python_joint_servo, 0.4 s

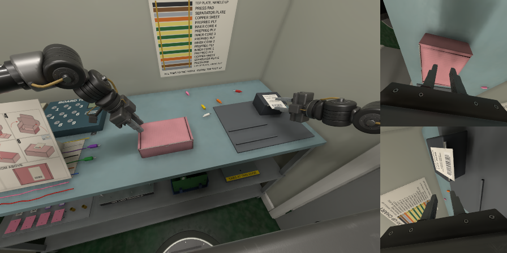R joints 97 89 -112 112 -13 -9 5, 569 -496 137, 86 23 -45, -46 -1 -89, 32. L joints 102 31 -98 101 -62 14 77, 549 114 125, 5 -40 -91, 100 5 3, 30. Torso joints 705. Base. Head -10 47. Camera 129 -14 541, 67 -12 -73, -17 -98 0
right.servo_j([1.696, 1.547, -1.953, 1.959, -0.223, -0.165, 0.086])
right.gripper.move(0.032)
left.servo_j([1.775, 0.541, -1.711, 1.758, -1.086, 0.250, 1.343])
left.gripper.move(0.030)
torso.move(0.705)
base.move(0.000, 0.000, 0.000)
head.move(-0.175, 0.820)

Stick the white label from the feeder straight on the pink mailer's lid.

right.servo_j([1.625, 1.613, -1.975, 1.943, -0.075, -0.249, -0.026])
left.servo_j([1.775, 0.540, -1.712, 1.756, -1.086, 0.252, 1.340])
